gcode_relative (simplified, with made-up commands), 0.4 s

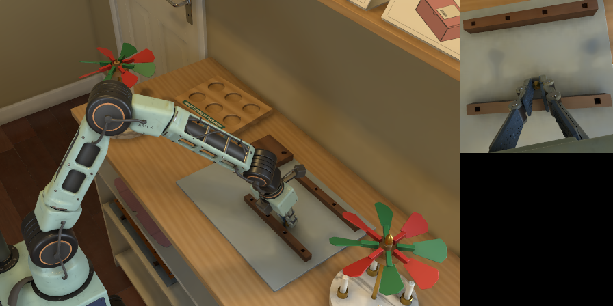R 583 -187 895, 40 7 -92, 16 -99 0, 15. Base. Camera -91 -937 2019, 41 62 -67, 83 -56 -2

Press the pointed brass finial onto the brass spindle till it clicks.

G91 G1 X-1.9 Y9.8 Z22.4 A0.0 B0.0 C0.5 S0.0
